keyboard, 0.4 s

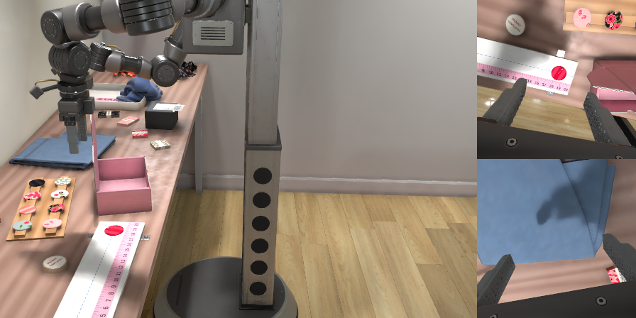R -539 658 1915, 0 100 0, 0 0 100, 110. L -381 533 1299, 0 100 0, 0 0 100, 72. Base. Camera 809, 1 40 92, 100 -2 0

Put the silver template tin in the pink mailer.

L> a4 f9 s1 q2
